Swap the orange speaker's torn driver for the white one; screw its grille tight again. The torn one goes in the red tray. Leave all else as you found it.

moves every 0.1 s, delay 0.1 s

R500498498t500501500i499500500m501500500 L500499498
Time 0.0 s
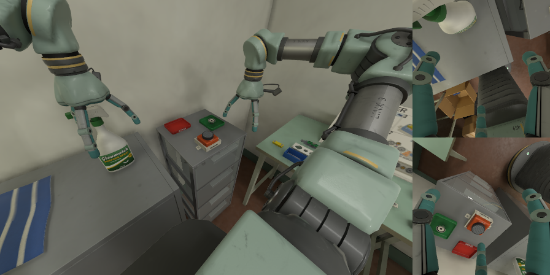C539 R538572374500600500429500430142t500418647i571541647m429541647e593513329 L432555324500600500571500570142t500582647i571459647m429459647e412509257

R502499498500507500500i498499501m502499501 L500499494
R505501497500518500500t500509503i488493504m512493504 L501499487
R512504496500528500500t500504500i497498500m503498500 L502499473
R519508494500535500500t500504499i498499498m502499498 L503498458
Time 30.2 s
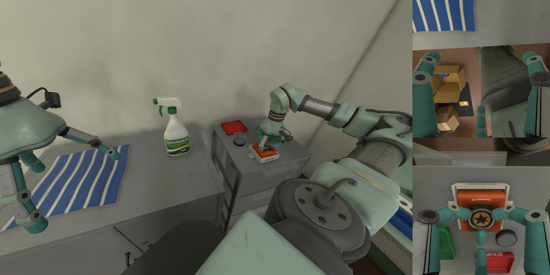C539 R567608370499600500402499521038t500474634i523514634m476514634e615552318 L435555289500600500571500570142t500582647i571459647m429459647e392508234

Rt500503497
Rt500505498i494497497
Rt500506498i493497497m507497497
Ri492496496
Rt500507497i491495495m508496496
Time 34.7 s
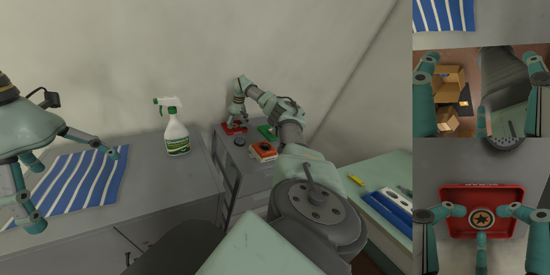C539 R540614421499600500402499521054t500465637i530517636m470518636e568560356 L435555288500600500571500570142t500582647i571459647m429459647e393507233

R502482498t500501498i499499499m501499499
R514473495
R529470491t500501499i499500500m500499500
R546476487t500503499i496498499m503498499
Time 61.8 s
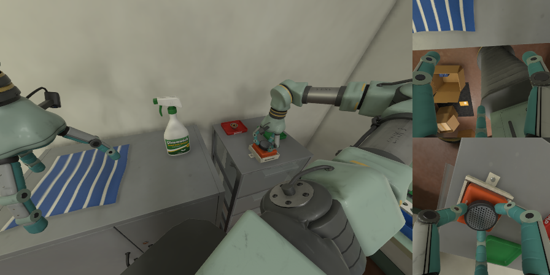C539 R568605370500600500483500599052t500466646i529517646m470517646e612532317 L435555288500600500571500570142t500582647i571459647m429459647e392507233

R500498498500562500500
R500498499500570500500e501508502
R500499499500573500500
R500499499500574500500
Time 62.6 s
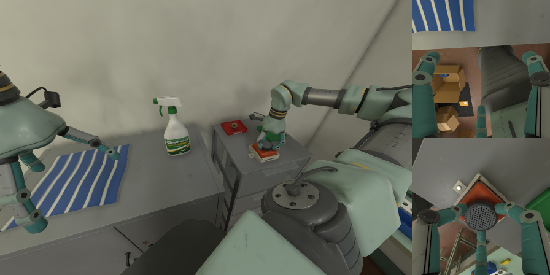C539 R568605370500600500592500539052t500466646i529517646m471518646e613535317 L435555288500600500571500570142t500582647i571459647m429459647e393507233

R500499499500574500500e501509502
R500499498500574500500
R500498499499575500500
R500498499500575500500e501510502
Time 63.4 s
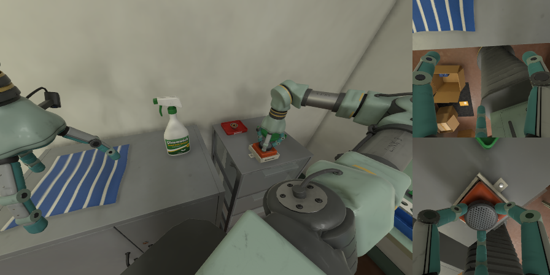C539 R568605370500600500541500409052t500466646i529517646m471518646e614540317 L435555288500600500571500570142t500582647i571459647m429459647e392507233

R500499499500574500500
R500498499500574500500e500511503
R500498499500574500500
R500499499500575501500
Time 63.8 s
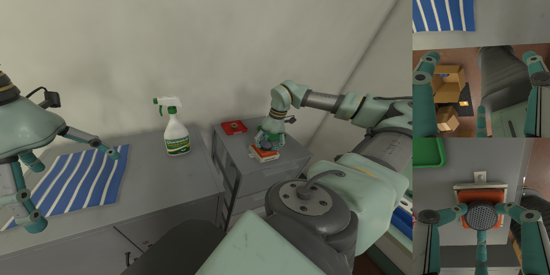C539 R568605370500600500457500410052t500466646i529517646m471518646e615543318 L435555289500600500571500570142t500582647i571459647m429459647e393507233

R500499499500575501500
R500499499500575501500e499511504
R500498499500575500500
R500498499500574500500
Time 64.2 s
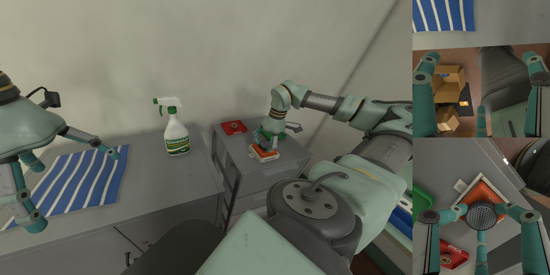C539 R568606370500600500406500466052t500466646i529517646m471518646e615546318 L435555289500600500571500570142t500582647i571459647m429459647e393507234

R500499499500574500500
R500499498500574501500i476488490m522485490e499509502
R500499498500575501500
R500498499500573500500
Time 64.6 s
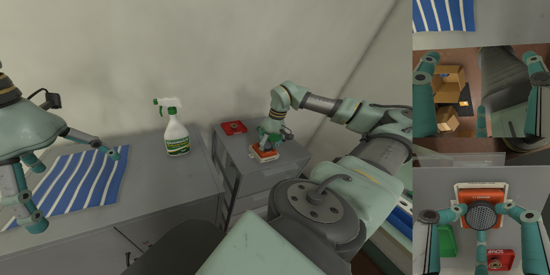C539 R568606370500600500405500532052t500466646i529517646m470518646e615548318 L435555289500600500571500570142t500582647i571459647m429459647e392507234

R500498499500565500500
R500498499500554500500e500509502
R500498499500543500500
R500499499500537500500e500513503
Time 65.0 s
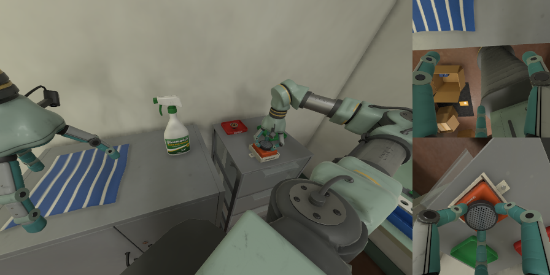C539 R568605370500600500449500586052t500466646i530516646m471518646e615551318 L435554288500600500571500570142t500582647i571459647m429459647e393507233

R501499499500531500500e499522503 Le500500502
R501499499501526500500e497532504 Le500500501
R500498499501522500500t500517495i474490490m521483490e495537506
R500498499501520500500e494537506
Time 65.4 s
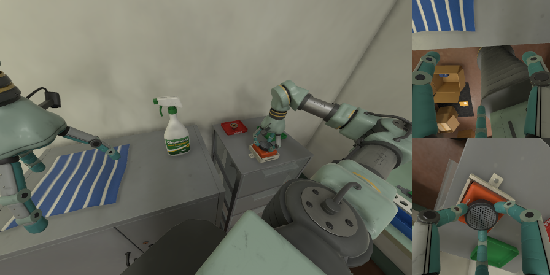C539 R568606370500600500476500597052t500466646i531515646m472519646e615559319 L435555289500600500571500570142t500582647i571459647m429459647e393507234

R500498499500518500500i472492489m520482490e493531507
hold
R499498499500508500500t500518494i471494489m518480490
hold
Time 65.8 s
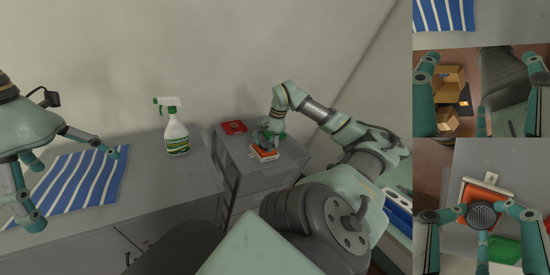C539 R568605370500600499490501599052t500466646i532513646m473521646e613566320 L435554288500600500571500570142t500582647i571459647m429459647e393507233

R500498498i470496489m517478490
hold
Ri470497489m516477490
Rt500513496i478497493m513484493
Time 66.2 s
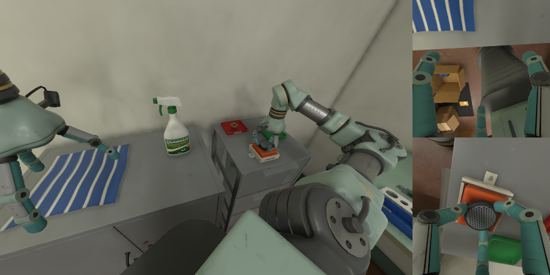C539 R568605370500600500491500600052t500465646i530515646m473520646e613566320 L435554288500600500571500570142t500582647i571459647m429459647e393507233

Rt500504499i495496499m504495499
Rt500499500i502498500m499501500
Rt500498500i503498500m498501500
Rt500497500i504499500m497501500
Rt500496500i504501500m495501500
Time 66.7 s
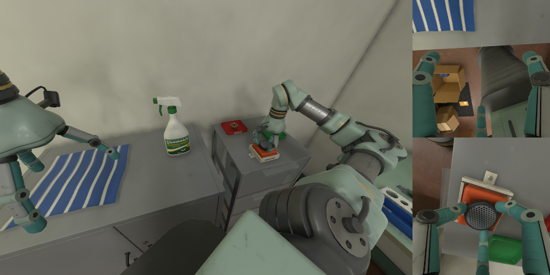C539 R568605370500600500492500600057t500463646i533516646m472522646e613566320 L435554288500600500571500570142t500582647i571459647m429459647e393507233

Rt500494500i506505500m492501500
Ri504506500
Ri502504500m495500500
Ri500502500
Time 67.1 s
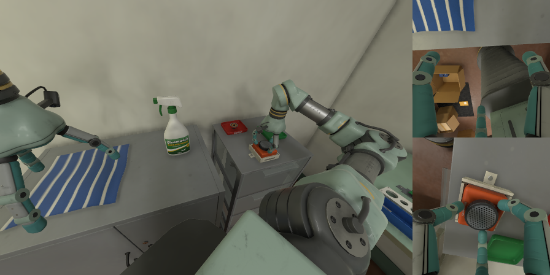C539 R568605370500600500492500600068t500458646i538519646m465523646e613566320 L435554288500600500571500570142t500582647i571459647m429459647e393507233

R500496499501498500500t500495501i504504501m494501501
R500489499501491500500
R499478498500483500500t500495500
R498461495500476500500t500494500i505503500m495503500
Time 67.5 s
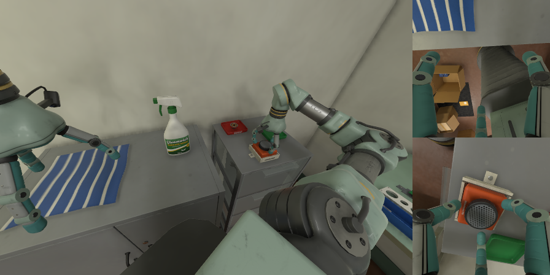C539 R568603370500600500486500599080t500452647i542524647m459524647e613565320 L435554288500600500571500570142t500582647i571459647m429459647e393507233

R496447491500473500500
R494439485500472500500t500492500i507504500m493504500e498466506 Le500500502
R491438481500472500500t500497500i503502500m496502500e498462505 Le500500502
R491447481500472500500t500495500i504503500m495503500e498462501
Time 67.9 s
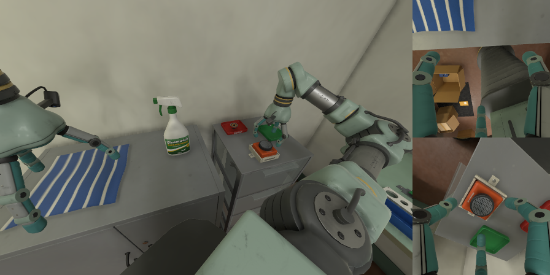C539 R567590368500600500462500592093t500445647i547527647m453527647e613559322 L435555288500600500571500570142t500582647i571459647m429459647e393507233

R492458484500473500500e498468501
R495473489500480500500t500498500e498479501
Re498487501
R499493497
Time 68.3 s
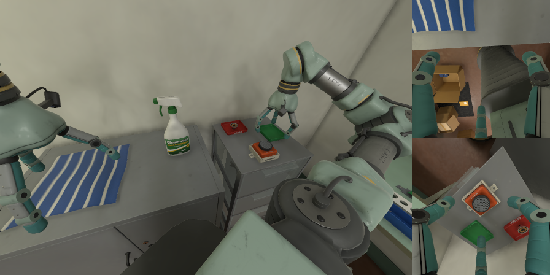C539 R565578364500600500439500580099t500442647i550529647m450529647e613549322 L435555289500600500571500570142t500582647i571459647m429459647e393507234

hold
hold
hold
hold
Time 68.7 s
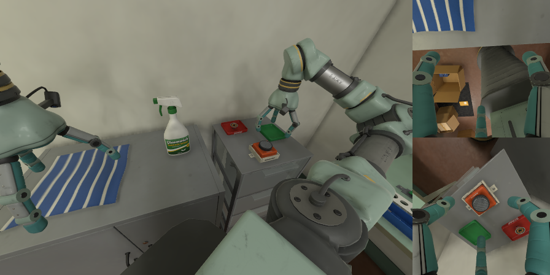C539 R565577363500600500438500578099t500442647i550529647m450529647e613548321 L435555288500600500571500570142t500582647i571459647m429459647e393507233

hold
hold
hold
hold
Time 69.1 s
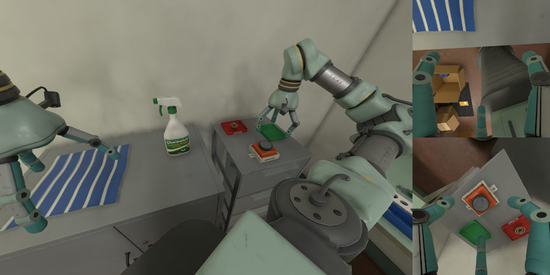C539 R565577363500600500438500578099t500442647i550529647m450529647e613548321 L435555288500600500571500570142t500582647i571459647m429459647e393507233

hold
hold
hold
hold
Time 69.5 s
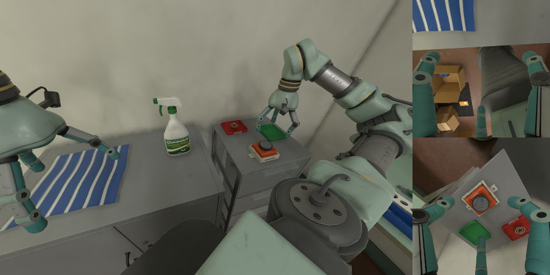C539 R565577363500600500438500578099t500442647i550529647m450529647e613548321 L435555288500600500571500570142t500582647i571459647m429459647e393507233

done
